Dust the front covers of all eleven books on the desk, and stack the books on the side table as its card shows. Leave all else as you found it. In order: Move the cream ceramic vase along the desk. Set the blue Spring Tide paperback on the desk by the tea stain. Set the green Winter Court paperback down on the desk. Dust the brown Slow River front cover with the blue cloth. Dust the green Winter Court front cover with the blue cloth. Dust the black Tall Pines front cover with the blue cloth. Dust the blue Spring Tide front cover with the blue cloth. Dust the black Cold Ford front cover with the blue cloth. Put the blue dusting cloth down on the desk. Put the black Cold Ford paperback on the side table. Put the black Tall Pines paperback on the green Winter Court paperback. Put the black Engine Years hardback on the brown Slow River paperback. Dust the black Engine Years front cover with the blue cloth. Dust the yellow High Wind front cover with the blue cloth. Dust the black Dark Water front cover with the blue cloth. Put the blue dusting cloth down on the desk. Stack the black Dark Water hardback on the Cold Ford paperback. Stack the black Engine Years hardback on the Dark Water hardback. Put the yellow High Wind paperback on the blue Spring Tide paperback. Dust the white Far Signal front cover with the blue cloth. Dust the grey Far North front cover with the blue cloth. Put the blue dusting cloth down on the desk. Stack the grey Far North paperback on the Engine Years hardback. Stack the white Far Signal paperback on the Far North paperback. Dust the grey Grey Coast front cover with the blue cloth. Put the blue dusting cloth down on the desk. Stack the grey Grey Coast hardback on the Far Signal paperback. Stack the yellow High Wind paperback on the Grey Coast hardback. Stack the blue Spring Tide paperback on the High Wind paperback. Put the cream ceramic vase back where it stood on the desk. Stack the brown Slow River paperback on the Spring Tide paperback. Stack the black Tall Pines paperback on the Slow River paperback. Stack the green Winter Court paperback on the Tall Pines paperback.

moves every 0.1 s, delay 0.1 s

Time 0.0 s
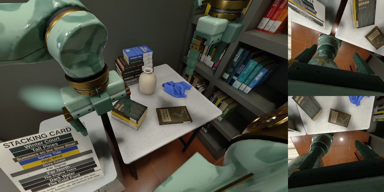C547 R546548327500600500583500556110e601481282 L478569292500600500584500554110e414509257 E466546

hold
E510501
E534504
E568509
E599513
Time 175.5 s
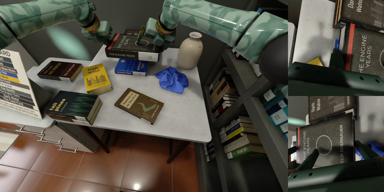C552 R510572380469582548594535502110e567529293 L462578390525587542596484476000e409529306 E509552

R500496463501506504500 L529496477500511497500
R501501450501507504500 L530500467500513497500
R499507443501506505500 L526506458500512497500
R495512442500504505500 L520511453500510497500
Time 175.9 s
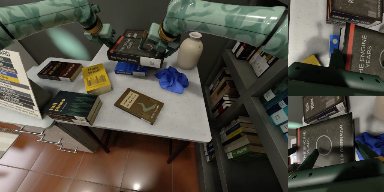C552 R514573368475581553593534491110e581523290 L467578383530587538592484465000e406529304 E509552

R493514442500503504500e522492490 L516514451499509497500
R493514443500502504500e518493491 L514515450499508497500
R495514443501502504500 L514515450499508497500
R496514444501502503500 L514514450499508498500
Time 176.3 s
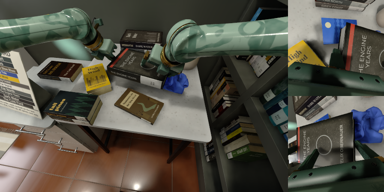C552 R515579345480581555592536481110e591519285 L471585365534587535588484455000e396532299 E509552

R496515444501503503500 L513515450499507498500
R496515446500503503500 L512515451499507498500e488504490
R497515452501502502500 L511516456498507497500
R497515461501502502500 L510516463498506497500
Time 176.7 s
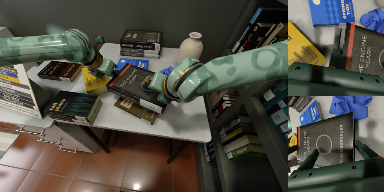C552 R516587322483581556589537474110e593519284 L473592346537587533584484447000e389534294 E509552

R496517475e493510505 L508517475
R496515488 L506515486499502499500
R496508497 L505509492
hold
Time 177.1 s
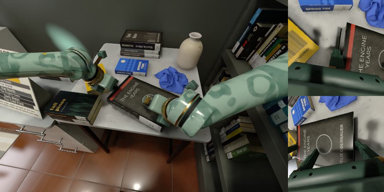C552 R516595311485581557588537471110e590522286 L474600337539587530581484444000e387538292 E509552

hold
hold
hold
R496497501 L505498497
R496499501 L505500497
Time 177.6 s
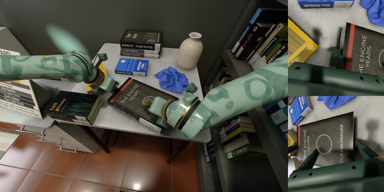C552 R516596310485581556588537471110e590523286 L474602336538587530581484444000e387538292 E509552

R496501501 L505502496
R496501502 L504502496
R496501502 L504502496
R500499499500500500500 L500498499500500500500
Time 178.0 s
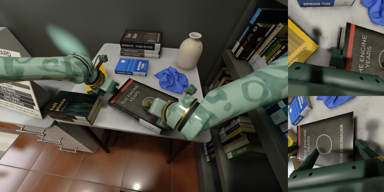C552 R516597310485581557588537471110e590524287 L474603337539587530581484444000e387539292 E509552

hold
L501497500
hold
hold
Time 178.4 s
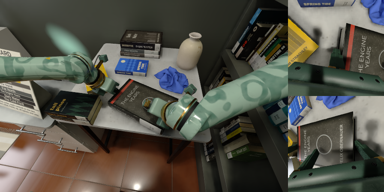C552 R516597310485581556589536471110e590524287 L474603337538587530581484444000e388539293 E509552

hold
R502499498 L498499500
R505499497 L495499502
R507499495 L493499504
R508500495 L492499504
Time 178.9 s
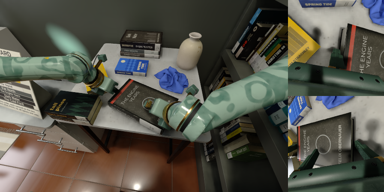C552 R517597309485581556588537471110e591524286 L473603337538587530581484444000e387539292 E509552

R505500497
hold
R500499499 L499499500
hold
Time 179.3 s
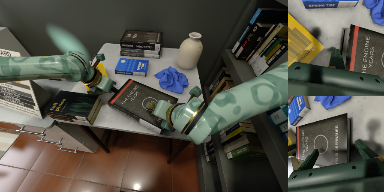C552 R519597308485581556588537471110e593524285 L471603338539587530581484444000e386539291 E509552

R500498499 L500498500
R501493499 L500492500
R501485500 L500485500
R501473500 L499473499
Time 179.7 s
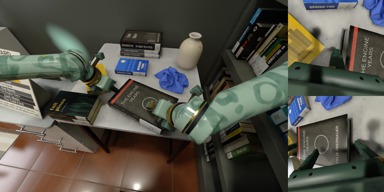C552 R519596308485581556588537471110e593524285 L471601338539587530581484444000e386539291 E509552

R501466499 L499466499
R501470499 L500469499
R500479499 L500479500
R500489500 L500489501
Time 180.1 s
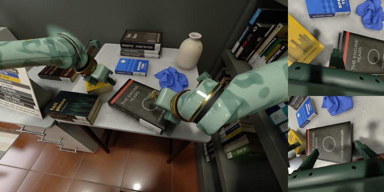C552 R519584308485581556588537471110e595515282 L471589338538587530581484444000e385534290 E509552

L500496500
hold
hold
B500501500
B503507500
